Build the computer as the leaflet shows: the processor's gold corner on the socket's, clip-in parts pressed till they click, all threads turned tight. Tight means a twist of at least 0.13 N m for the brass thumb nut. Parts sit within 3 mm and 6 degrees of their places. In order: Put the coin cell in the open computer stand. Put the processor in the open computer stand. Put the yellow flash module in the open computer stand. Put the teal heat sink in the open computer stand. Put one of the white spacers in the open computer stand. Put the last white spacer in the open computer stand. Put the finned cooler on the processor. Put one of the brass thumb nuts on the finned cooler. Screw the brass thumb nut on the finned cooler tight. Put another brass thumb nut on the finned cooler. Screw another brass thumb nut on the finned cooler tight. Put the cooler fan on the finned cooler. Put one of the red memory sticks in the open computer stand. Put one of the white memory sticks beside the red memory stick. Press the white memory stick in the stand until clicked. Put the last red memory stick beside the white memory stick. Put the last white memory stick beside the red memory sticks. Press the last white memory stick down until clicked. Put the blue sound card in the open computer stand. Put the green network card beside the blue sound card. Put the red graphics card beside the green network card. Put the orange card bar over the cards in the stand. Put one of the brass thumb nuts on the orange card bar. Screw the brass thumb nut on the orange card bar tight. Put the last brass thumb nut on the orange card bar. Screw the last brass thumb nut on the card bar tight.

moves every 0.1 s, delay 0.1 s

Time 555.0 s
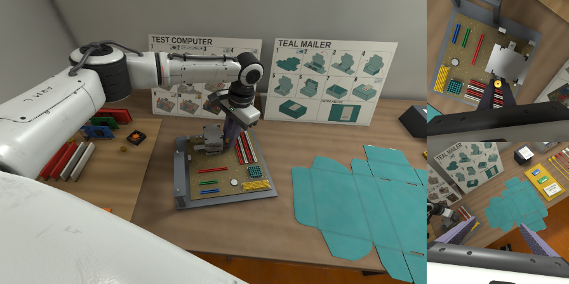C550 R580538277515591540570519431128e625511212 L513623349489599498440495580018e450544326

hold
L499500500501499501510
L499500500501499501506
hold
L499500500500500501500
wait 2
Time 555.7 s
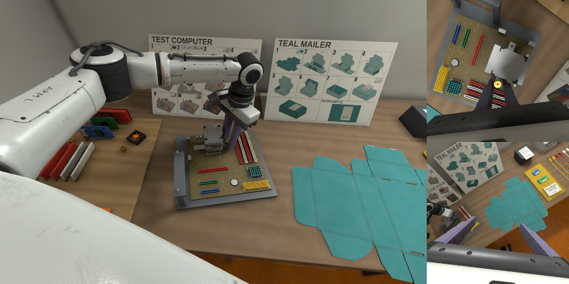C550 R580538277515591540570519431128e625511212 L513623349488599497440495580024e451544326

L501494501502492500500
L503483501503478500500
L503481501504464501500
L502490500506453501500e501494500
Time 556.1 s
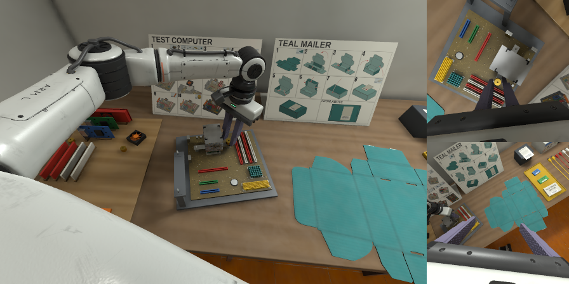C550 R580538277515591540570519431128e625511212 L514618349489599498424493564024e450543327

L500498499506447501500e499497500
L499500500506446501500
L500501500506445501500
L501500500507445502500e503499500
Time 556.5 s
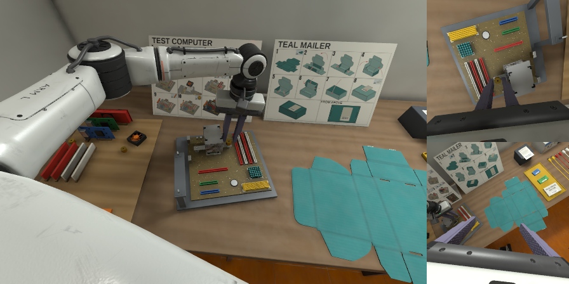C550 R580539277515591540570518431128e625511212 L514618349489599498401489492024e451543327

L500500500507445502500
L500499500507445501500
L500500500506445501500
L500500500506445501500e501500500
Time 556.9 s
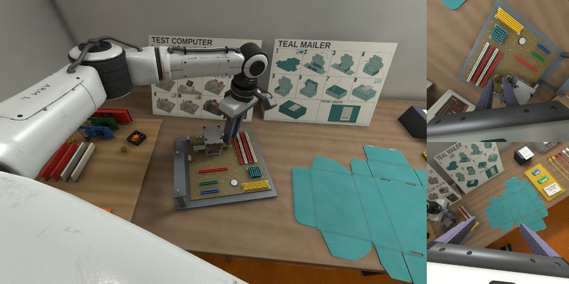C550 R580538277515591540570519431128e625511212 L514617349488599499440492421024e451543327

L500500500507445501500
L500500501507446501500
L500501500506446501500
L500500500506445501500e501500500
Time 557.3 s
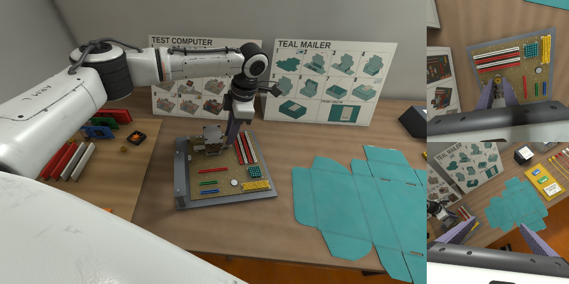C550 R580538277515591540570519431128e625511212 L514617350488599498517501401024e451544326

L500500500507445501500
L500500500507445501500
L500500500506445501500
L499500501506445501500e501501500
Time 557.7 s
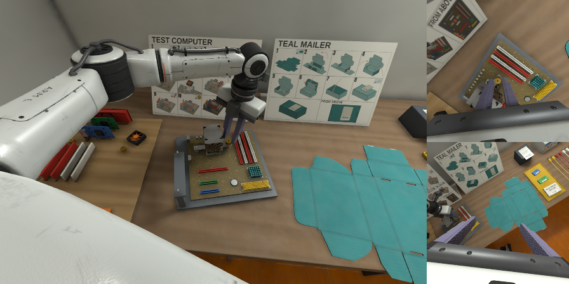C550 R580538277515591540570519431128e625511212 L514617350488599498589510455024e451545326

L500500500506445501500
L500500500507445501500
L500500500507445501500e500501500
L500500500507445501500
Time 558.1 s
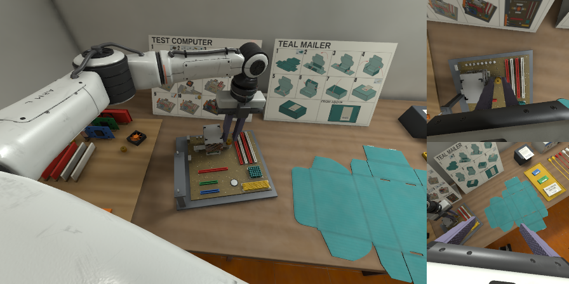C550 R580538277515591540570519431128e625511212 L514617350488599498593512536024e451546326

L500500500506445501500
L499500499506446501500
L499506500506450501500e499502500
L498517500505458501500
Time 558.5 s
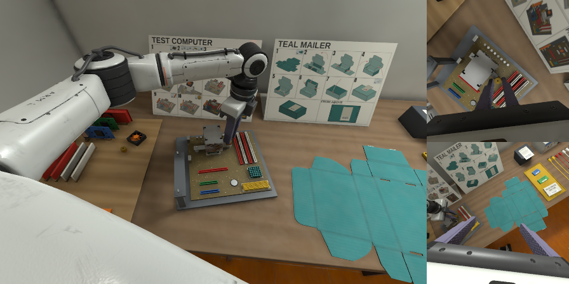C550 R580538277515591540570519431128e625511212 L514618349488599498539507592024e451547326

L498519500504471500500
L499511499502487500500
L499502500501497500494
L500499500500500500500
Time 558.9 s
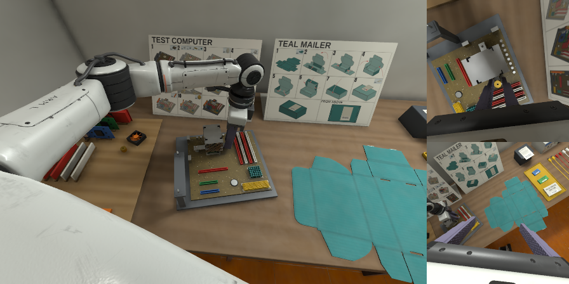C550 R580538277515591540570519431128e625511212 L513623349488599498513504599024e451549326

hold
L500500500500500500494
hold
L500500500500500500494
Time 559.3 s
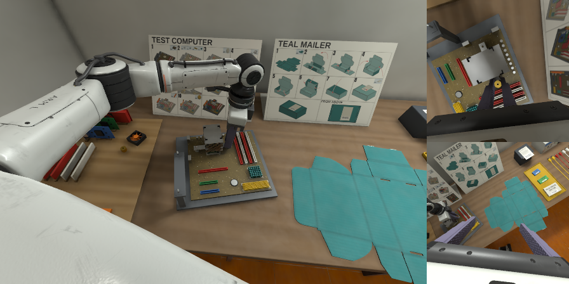C550 R580538277515591540570519431128e625511212 L513623349488599498513504599018e450549326

L500500500498513500500
L500500500495535499500
L501500500493550499500
L500500500492555500500e502496500
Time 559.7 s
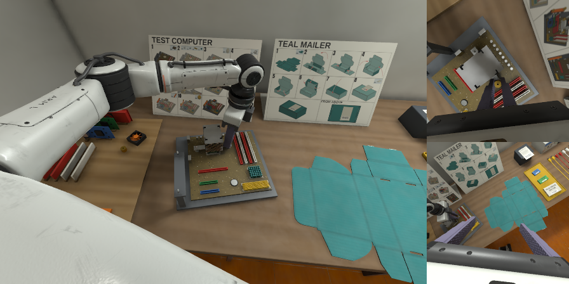C550 R580538277515591540570519431128e625511212 L513623350488599499554507584018e450549326

L500500500492556500500
L500500500492556500500
L500500499492556500500e505496501
L500500499492556501500
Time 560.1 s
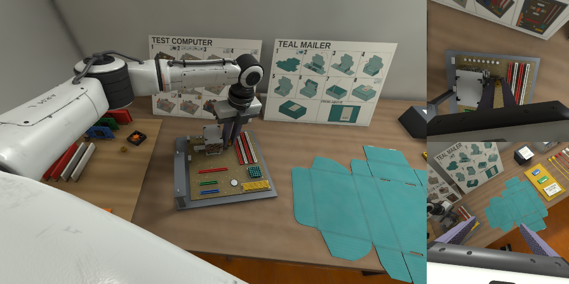C550 R580538277515591540570519431128e625511212 L513623350489599499598511515019e450548326

L500500499493556501500
L500500499493556500500
L499499499493557500500e501497500
L499499499493557500500
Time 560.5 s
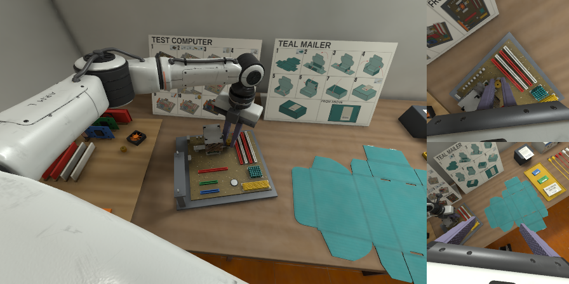C550 R580538277515591540570519431128e625511212 L513623349489599498582508444018e451547326

L499499500494556500500
L499500500494556500500e503494501
L499500500494556500500
L499500500493556499500
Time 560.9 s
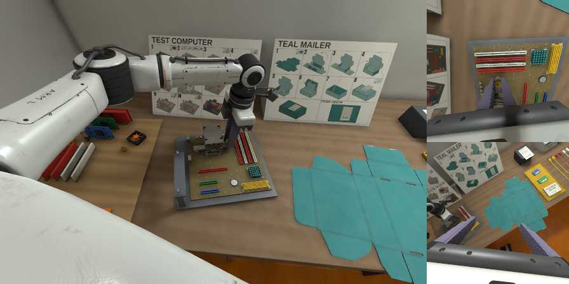C550 R580538277515591540570519431128e625511212 L513623349488599499502499400018e451545326

L499500500492556499500
L499500500492556499500
L499500500492556500500e501497500
L499500500492556500500
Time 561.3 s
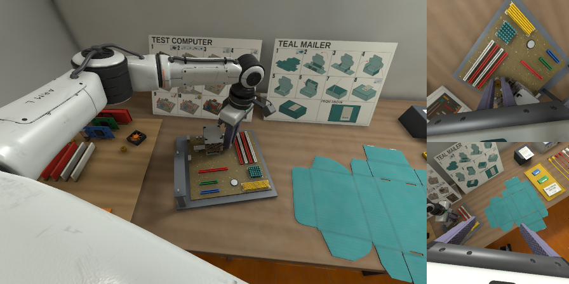C550 R580538277515591540570519431128e625511212 L513623349489599499435492425018e450546326

L499500500493556500500
L499500501493556500500
L499500501493556500500e502497500
L499500501493556500500
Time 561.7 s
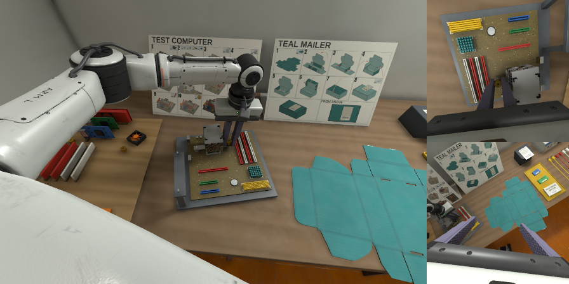C550 R580538277515591540570519431128e625511212 L513623349489599499401490510019e450545327

L499500501493556500500
L499500501493556500500e503497500
L499500501495543500500
L499499501498521501500
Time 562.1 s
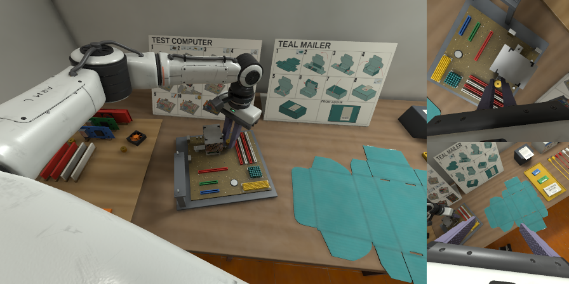C550 R580538277515591540570519431128e625511212 L513623349489599497436495577018e450544326

hold
hold
L499499501501500501510
L499499501501500501507
hold
